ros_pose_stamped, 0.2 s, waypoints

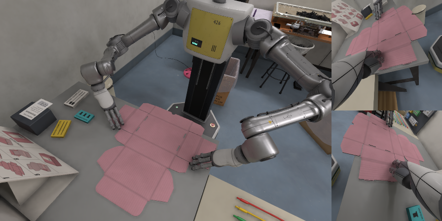R 640 -239 805, -11 -12 -99, 38 91 -15, 39, tips 31 105 101, 29 155 105, 5 167 109, -19 156 105. L 596 340 806, -12 12 -99, -42 89 16, 39, tips 31 -105 101, 29 -155 105, 5 -166 109, -19 -156 105. Base. Camera 1006 287 1484, -59 -33 -74, -54 84 6
right_pose: {position: {x: 0.6396, y: -0.2389, z: 0.8050}, orientation: {x: -0.195, y: -0.978, z: 0.069, w: 0.040}}
right_gripper: {position: 0.0394}
right_thumb: {thumb_x: 0.0305, thumb_y: 0.1049, thumb_z: 0.1008}
right_index: {index_x: 0.0287, index_y: 0.1547, index_z: 0.1047}
right_middle: {middle_x: 0.0045, middle_y: 0.1665, middle_z: 0.1092}
right_ring: {ring_x: -0.0189, ring_y: 0.1561, ring_z: 0.1051}
left_pose: {position: {x: 0.5958, y: 0.3400, z: 0.8059}, orientation: {x: 0.219, y: -0.972, z: -0.071, w: 0.045}}
left_gripper: {position: 0.0394}
left_thumb: {thumb_x: 0.0305, thumb_y: -0.1048, thumb_z: 0.1007}
left_index: {index_x: 0.0286, index_y: -0.1549, index_z: 0.1050}
left_middle: {middle_x: 0.0045, middle_y: -0.1660, middle_z: 0.1094}
left_ring: {ring_x: -0.0188, ring_y: -0.1560, ring_z: 0.1050}
base: {forward: 0.0000, left: 0.0000, turn_left: 0.000}

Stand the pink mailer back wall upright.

right_pose: {position: {x: 0.6344, y: -0.2403, z: 0.8022}, orientation: {x: -0.190, y: -0.978, z: 0.078, w: 0.047}}
right_gripper: {position: 0.0375}
right_thumb: {thumb_x: 0.0300, thumb_y: 0.1045, thumb_z: 0.1015}
right_index: {index_x: 0.0288, index_y: 0.1548, index_z: 0.1046}
right_middle: {middle_x: 0.0087, middle_y: 0.1623, middle_z: 0.1140}
left_pose: {position: {x: 0.5906, y: 0.3393, z: 0.8028}, orientation: {x: 0.213, y: -0.972, z: -0.079, w: 0.052}}
left_gripper: {position: 0.0378}
left_thumb: {thumb_x: 0.0307, thumb_y: -0.1047, thumb_z: 0.1008}
left_index: {index_x: 0.0285, index_y: -0.1550, index_z: 0.1049}
left_middle: {middle_x: 0.0087, middle_y: -0.1620, middle_z: 0.1135}
base: {forward: -0.0001, left: 0.0000, turn_left: 0.000}
